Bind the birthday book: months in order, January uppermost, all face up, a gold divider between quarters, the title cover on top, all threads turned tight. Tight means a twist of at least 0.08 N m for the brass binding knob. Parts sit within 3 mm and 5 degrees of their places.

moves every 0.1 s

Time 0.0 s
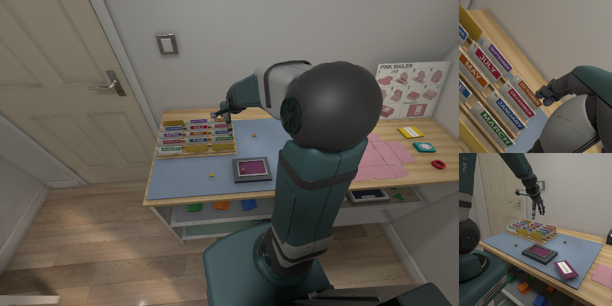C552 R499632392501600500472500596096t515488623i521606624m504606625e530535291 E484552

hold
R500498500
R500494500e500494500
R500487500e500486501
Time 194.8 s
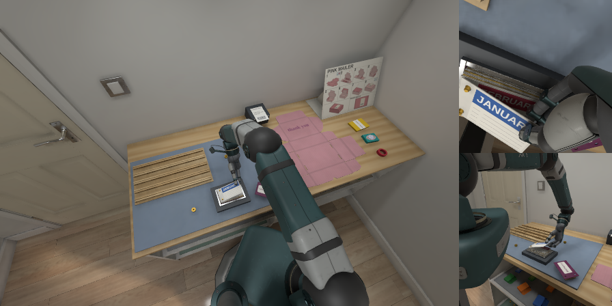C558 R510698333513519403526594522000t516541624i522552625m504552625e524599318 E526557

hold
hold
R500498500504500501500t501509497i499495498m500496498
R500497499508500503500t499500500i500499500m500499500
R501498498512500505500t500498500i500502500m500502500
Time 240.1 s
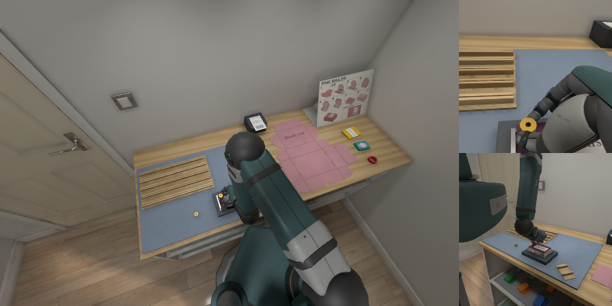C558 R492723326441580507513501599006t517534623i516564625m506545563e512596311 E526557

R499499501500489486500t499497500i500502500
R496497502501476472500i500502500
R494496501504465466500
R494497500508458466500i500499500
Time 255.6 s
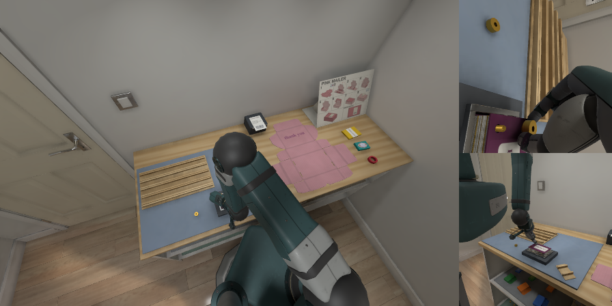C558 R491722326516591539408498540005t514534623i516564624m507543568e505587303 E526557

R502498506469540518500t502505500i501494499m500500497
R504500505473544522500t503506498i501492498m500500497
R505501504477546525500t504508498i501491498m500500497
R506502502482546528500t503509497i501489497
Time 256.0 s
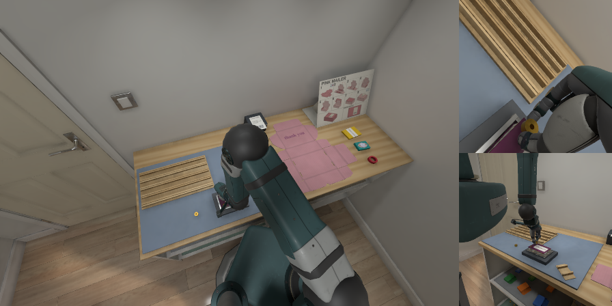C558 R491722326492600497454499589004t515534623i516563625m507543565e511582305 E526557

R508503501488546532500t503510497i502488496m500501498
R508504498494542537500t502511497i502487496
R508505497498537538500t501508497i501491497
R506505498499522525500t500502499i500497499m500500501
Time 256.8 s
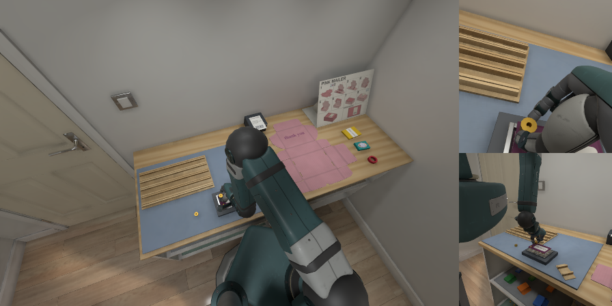C558 R492723326465593497488499599006t518533623i516565625m507543564e512589309 E526557

R494498501508458466500t497498500
R495499499513455468500t496498500
R496500497517454472500t496500500i500498500
R496501495523454476500
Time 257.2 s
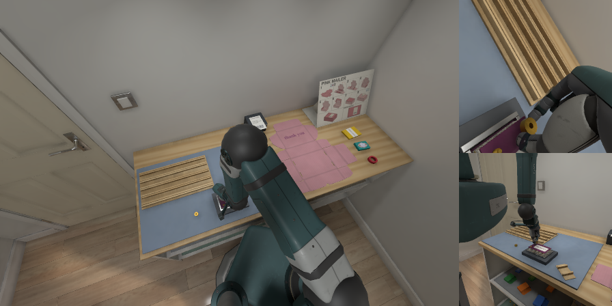C558 R492722326510599512428499569007t515533623i516566625m507543564e510582304 E526557

R497502494528456479500t498497501i499501500m500500510
R499503493532460482500t501500500i500497499m500500509
R500504493533467486500t501507498i501491497m500501505
R500503495523480493500t502514496i502485496m500500498
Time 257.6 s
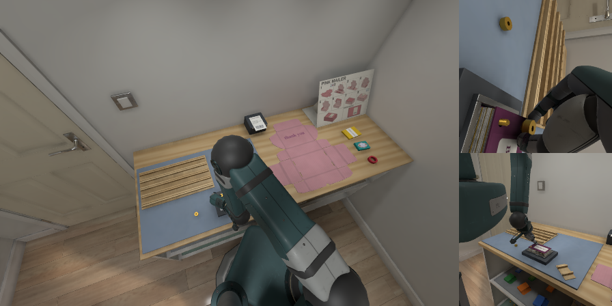C558 R492723325513579560402500521005t515533623i515564624m507543572e504590303 E526557

R500501498508494498500
R500499502489509504500t502509498i502490498m500500497
R500498505474523509500t501504499i501495499m500500497
R501498506468533514500t501503499i500497499m500500497
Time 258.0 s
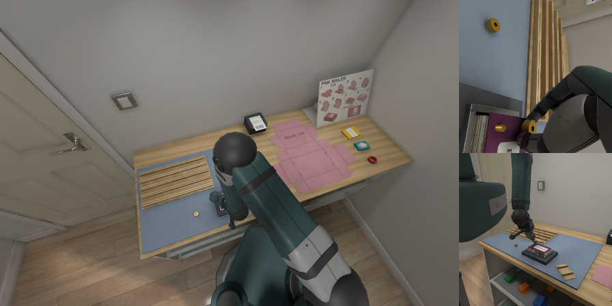C558 R491722326516591539409498540005t515534623i516563625m507543568e505587303 E526557

R502498506469540518500t501504499i500496499m500500497
R503500506473544522500t502504499m500500497
R505501505478546525500t502505499i501494499
R506502502483546528500t503507499i501492498m500501498
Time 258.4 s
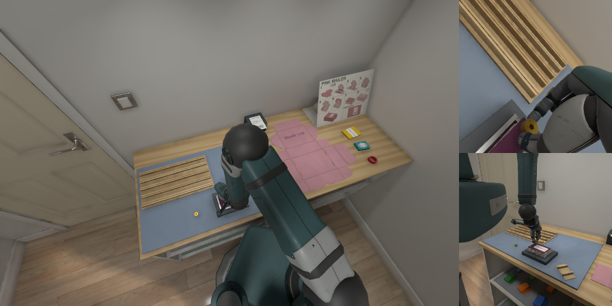C558 R491722326492600497454499589005t514534623i516564625m507543565e511582305 E526557

R508503500488545532500t502508498i501490497
R508504498493542537500t502509497i501489496
R508506497498537538500t502510497i502487496m500501499
R506505498500522525500
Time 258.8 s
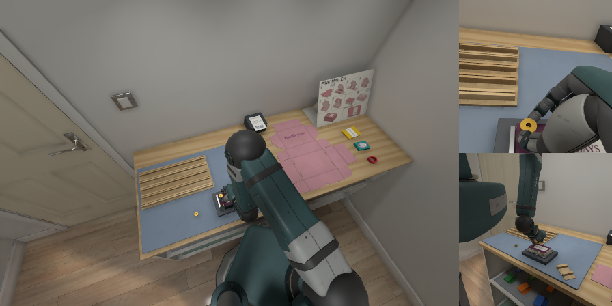C558 R492723326443582506511500599004t516535623i515564625m507545563e512593310 E526557

hold
R501503500501501502500
hold
hold
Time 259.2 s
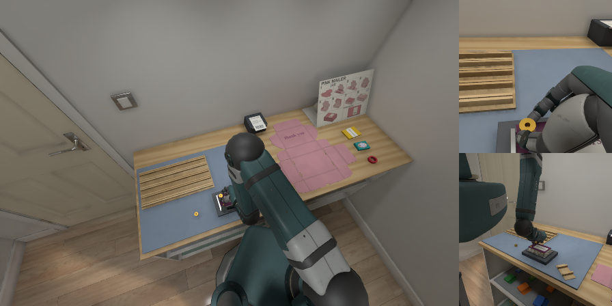C558 R492723326440579508514501599005t517535623i516563625m507545563e512597311 E526557

hold
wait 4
Rt498510496
hold
hold
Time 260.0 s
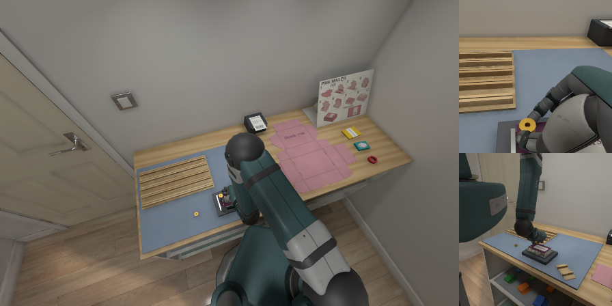C558 R492723326440579508514501599005t516534623i516563625m507545563e512597311 E526557

hold
R501501499
Rt499505498i501494498
R500501499500499499500t501500500i500500501
R499500500500492490500t500498500i500502500
R497498501500481477500
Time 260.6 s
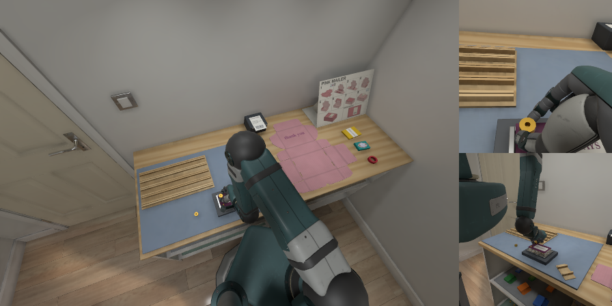C558 R492723326448585503506500600007t518533623i516565625m507545563e512595311 E526557

R494497502502470468500
R493498501506461465500
R494499499510456467500
R495499498515454470500
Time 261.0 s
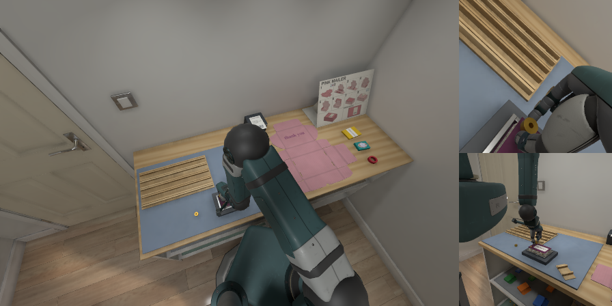C558 R492722326497600499448499586008t517533623i516566625m507545563e512583306 E526557

R496500496520454474500t497499501i500498500m499499511
R497501494525455477500t499504500i501493499m499499509
R498503493530458481500t500509498i502488497m500499504
R500505493535462484500t500510497i502487496m500500497
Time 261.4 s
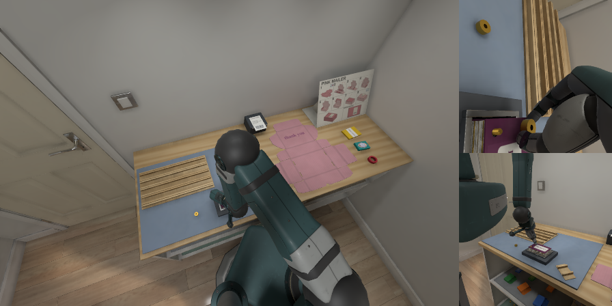C558 R491722326516588544406499535005t516534623i516564625m506544570e507585303 E526557

R500504493529473489500t501511497i502486496m500500497
R500503496516487495500m500500497
R500501499498502501500m500500497
R500499502481516506500t501512496
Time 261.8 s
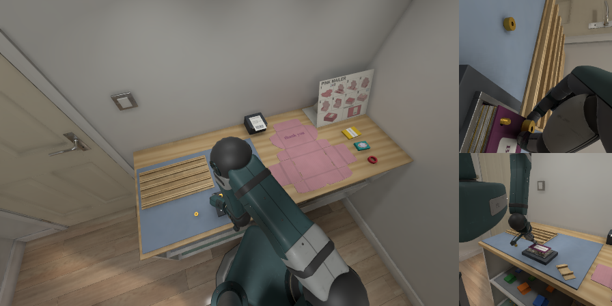C558 R491722326513581557403499524004t515534623i516563625m506544566e503592304 E526557

R500499505470528512500t502513496m500500497
R501499506467538516500
R503500506470543520500
R505501505475546524500t504513496m500501499
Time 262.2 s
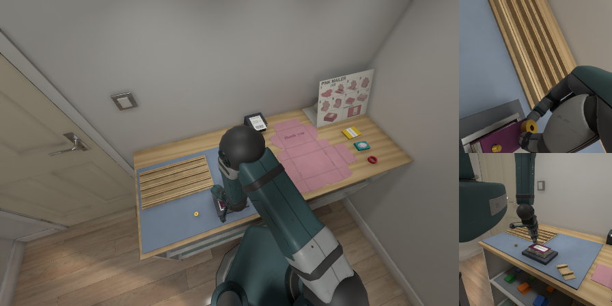C558 R491722326507599508432499573004t514535623i517563625m506544564e509582303 E526557

R506502503480547527500
R508503502485547531500
R508504500490545535500
R508506498495541540500
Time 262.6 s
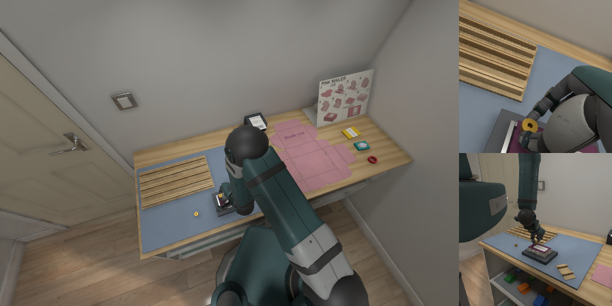C558 R492722326459591498494499600004t514536623i517563625m506545563e512587308 E526557

R507506498499530533500t502506499i500493498
R504505499500514516500t499499500i500499500
R500502500500497496500t498497500i500502500
R497500502500483479500
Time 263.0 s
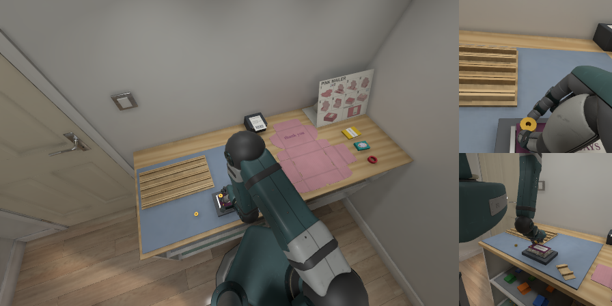C558 R492723326448586503505500600005t516536623i516566626m506545563e512595311 E526557

R496498503502471469500
R495498502506462466500
R495499500510456467500t496497501
R495499499515454470500t496497501
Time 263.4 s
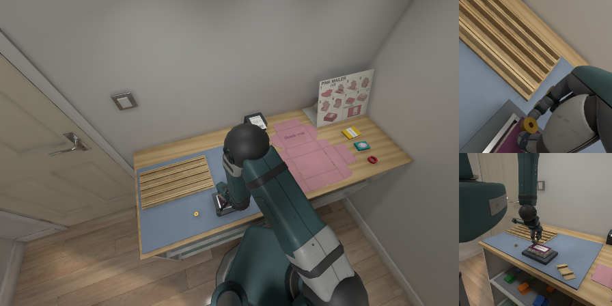C558 R492722326497600499448499586008t515533623i516567625m506545563e512583306 E526557

R495500497520454474500t496499501i500498500
R496502494525455477500
R498503493530458481500t501499501i499496500m500499511
R500504493535462484500i499498499
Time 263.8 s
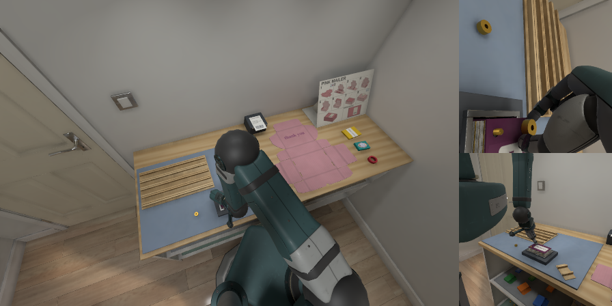C558 R491722326516588544406499535007t513532624i516565626m507543568e507585303 E526557

R500504494529473490500t503506499i500493498m500500508
R500502496516487496500t503512496i502488496m500501499
R500500500498502501500t503514496i502486496m500500497
R500499504481516506500t502509497i501491498m500500497
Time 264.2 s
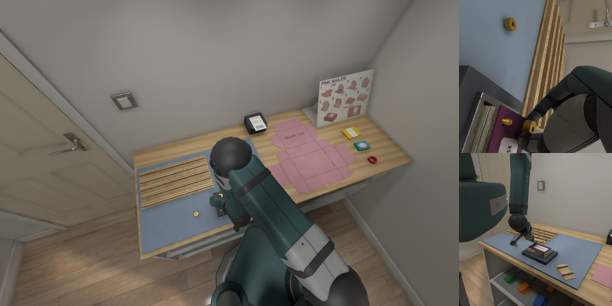C558 R491723325513581557403499524005t514534624i516563625m507544570e503592304 E526557

R500498506471528512500t502507498i501493498m500500497
R501498507468537516500t503509498i501492498m500500497
R503499507470543520500t503510497i501490497m500500497
R505501506475546524500t504512496i501488496m500500497
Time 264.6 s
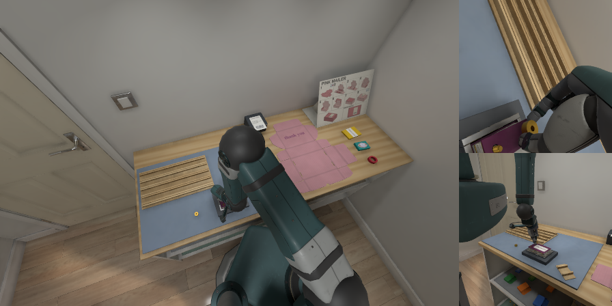C558 R491722326507599508432499573005t513534624i516563625m507544567e509582303 E526557

R507502504480547527500t504513496i501487496m500500497
R508503502485546530500m500500497
R508504499490544535500
R509506497495541540500m500501498
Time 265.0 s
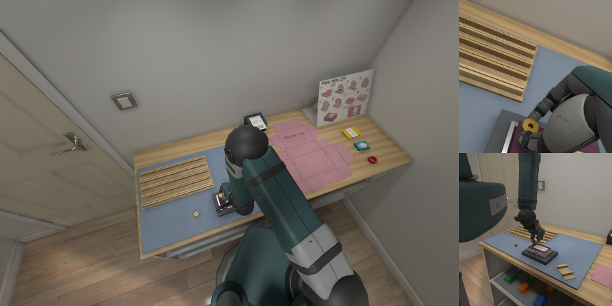C558 R491722326459591498494499600004t515536623i515564625m507544564e512587308 E526557

R508506498499530533500
R505505498500514517500
hold
Rt499511496i503485495
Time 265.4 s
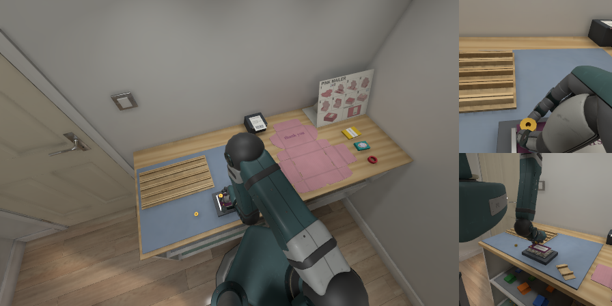C558 R492723326440580508514501599004t517535623i515564625m507545563e512597311 E526557

hold
hold
hold
Rt499506498i501493498
R500501500500497496500t500501500i499500500
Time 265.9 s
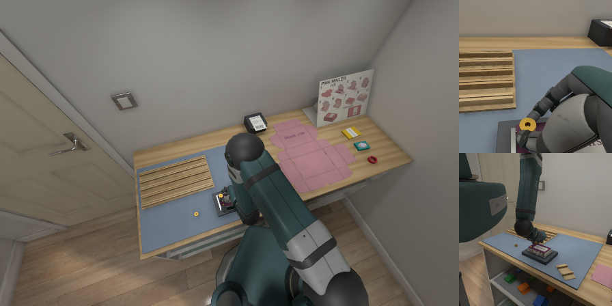C558 R492723326440580508513500599005t517535623i516563625m507545563e512597311 E526557

R498500501500487484500t500498500i500502500
R496498502500476472500t500498500i500502500
R494498502504465466500t498498500
R494498501508458466500
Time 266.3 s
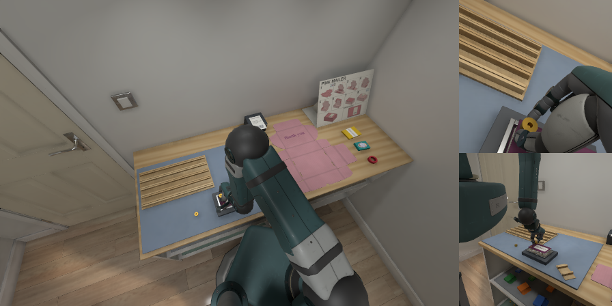C558 R492723326478597495472499596007t521534623i516566625m507545563e512586308 E526557

R494499499513455468500t497498500
R496500497517454472500t493495501i499502500m499499512
R498501495523454475500t492492502i499500500m500499508
R499503494528455478500t493493502i499497501m500499510
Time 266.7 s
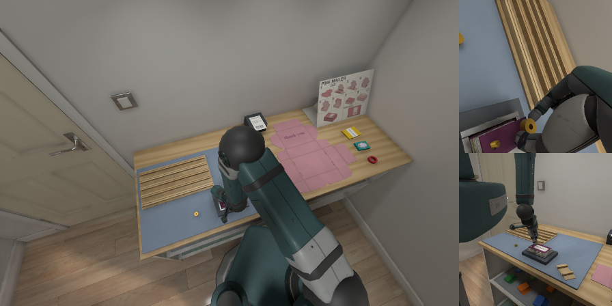C558 R491722326514596524417499556008t518532623i515567625m506543571e509582304 E526557

R499505493533460482500t497495501i500497500
R500506493534467487500t498497501i499500500
R500504495523480493500t501506499i500495498m499501500
R500501498508494498500t502512497i501490497m499500497
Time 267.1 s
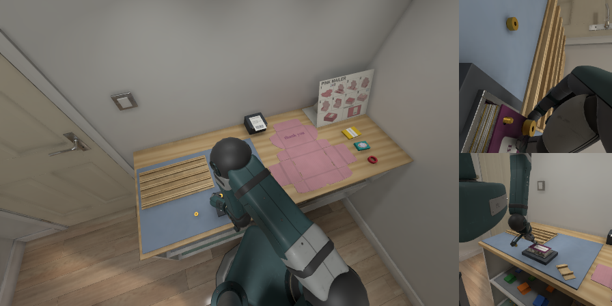C558 R492723325512577563402500518008t514531624i515564625m506544574e503593304 E526557

R499500502489509504500t502517495i502485495
R500498504475522509500i502486496m500500497
R501498506469533514500t503511497i502488497m500500497
R502499507468541518500t504512496i502487496m500500497
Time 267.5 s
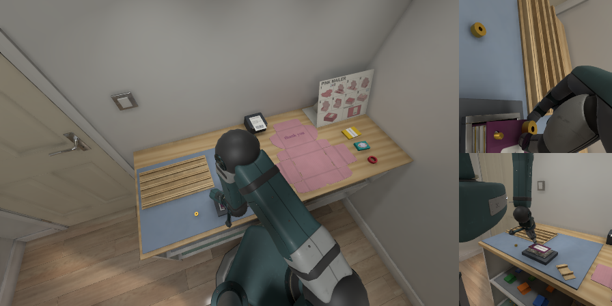C558 R491722326515595526415498553005t513534623i516562625m506544570e507585303 E526557

R504500506472545522500m500500497
R507502505477547525500t505513496m500500497
R508503503483547529500i501487496m500500497
R509504501487546532500
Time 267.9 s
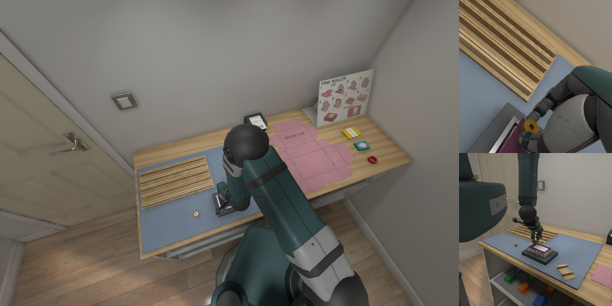C558 R491722326480598495470499595004t514535623i516563625m506544566e512583306 E526557

R509505498493543537500m500500497
R509506497498537539500t502509498i502489497
R506505498499522525500t499503499i501496499m500501500
R503504499500506506500t498498500i500501500m500500502
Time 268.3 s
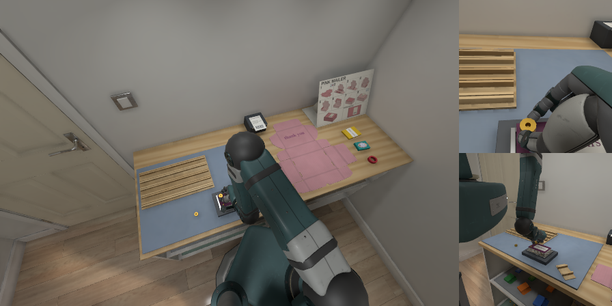C558 R492723326441581507512501599004t516535623i516564625m506544565e512596311 E526557

R499501501500490487500t499496500i500502499
R496499502500476473500t498497500
R495498502504466467500
R495498501508459466500
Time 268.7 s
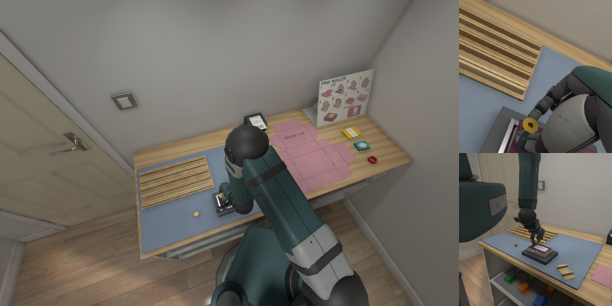C558 R492723326478597495473499596007t518533623i516567625m506544566e512586307 E526557

R495499499513455468500t495498501
R495500497518453472500t498498501m500500508
R496501495523454475500t499504500i500494499m500500505
R498503494528456478500t500510497i501489497m500500501
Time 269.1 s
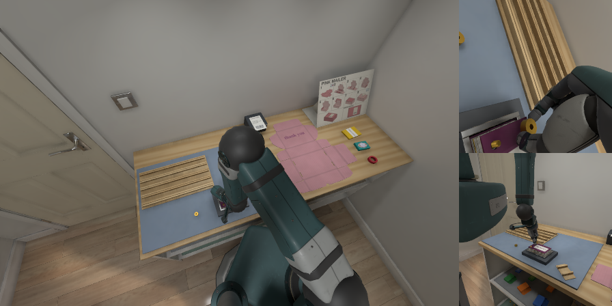C558 R492722326515596524417499555005t516534623i516565624m506543572e509582304 E526557

R499504493532460483500t500511497i501488497
R500505493534467487500t501510497i502488497m500500497
R500504495523480493500m500500497
R500502498507494498500m500500497
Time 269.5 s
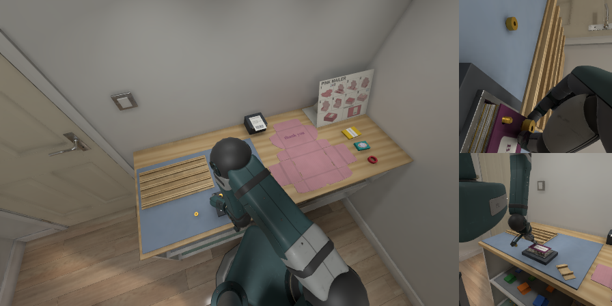C558 R491723325512577563402500518004t515535623i516564624m506544568e503593304 E526557

R500500502489509504500t502511497i502489497m500500497
R500499504475522509500m500500497
R500499506468533514500t502509498i501491498
R501500506468541518500t503511496i501490497m500501498
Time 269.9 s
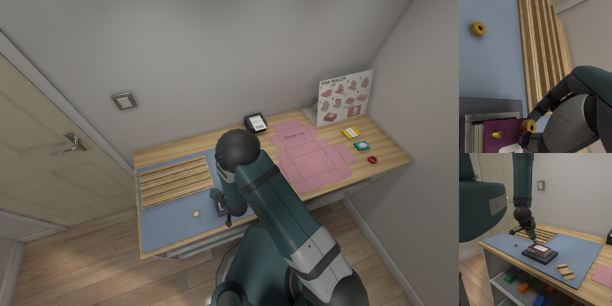C558 R491722326515595526415499553004t514535623i516563624m507544564e507584303 E526557

R503501506472545522500t504512496i501489497
R505502505477547525500t504513496i501489497m500501499
R507502503483547529500
R508503501488547533500
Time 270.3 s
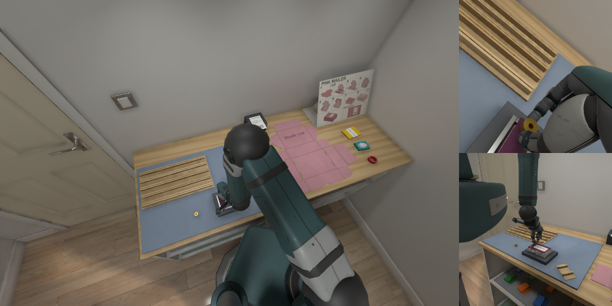C558 R492722326480598495469499595004t515536623i516564625m507545563e512583306 E526557

R508505498493544538500
R508506497497537539500
R506506498500522526500
R503504500500508510500t502510497i502486496
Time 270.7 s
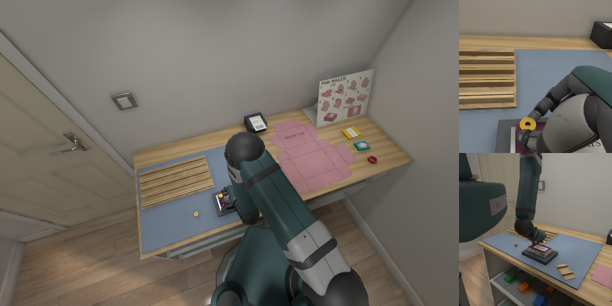C558 R492723326441580507512500599003t516537623i515565625m507545563e512596311 E526557

hold
R501503501500501501500
hold
hold
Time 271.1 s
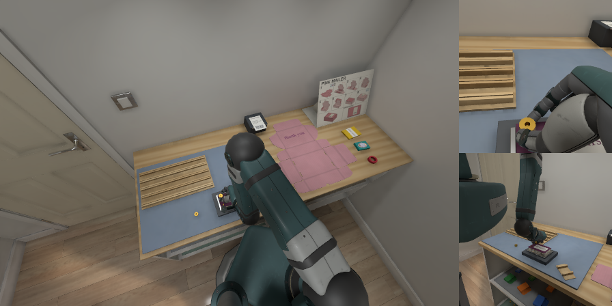C558 R492723326440580508513500599004t518536623i516564625m507545563e512597311 E526557

Rt499511496i502487496
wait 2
Rt499506498i501493498
R500502500500498497500t500501500i500499500
R497500501500488485500t500498500i500502500
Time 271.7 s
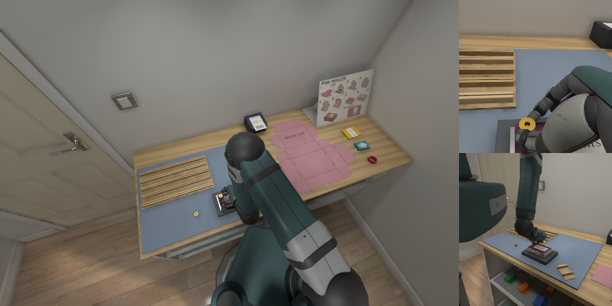C558 R492723326444583506509500600005t519535623i516565625m507545563e512596311 E526557

R495498502500476473500i500502500
R494498502503466466500i500501500
R494498501508459466500
R495499499513455469500t498497501i500499500m500500501
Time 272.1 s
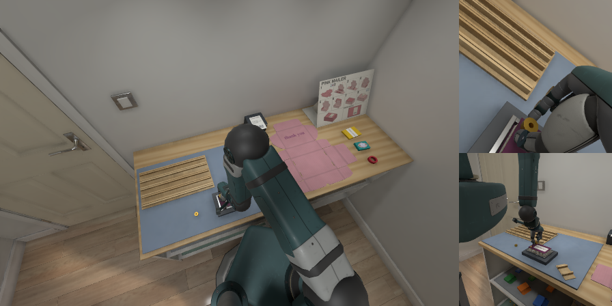C558 R492723326491600497456499590007t519533623i516566625m507545563e512584306 E526557

R495500497517454472500i500497500m500500502
R496500496523454475500t498497501i500498500m500499502
R497502494528456479500t496499501i500496500m500499510
R499504493532460483500t497500500i500499499
